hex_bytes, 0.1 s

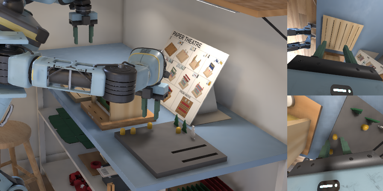R 45 686 1565, 0 100 0, 91 0 -41, 34. L -241 533 1990, -1 100 0, 90 1 43, 55. Base. Camera 1535, 1 36 93, 100 -3 0

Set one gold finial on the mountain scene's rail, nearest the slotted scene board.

8057FF8237FE801809B17800800800800800800812800800800
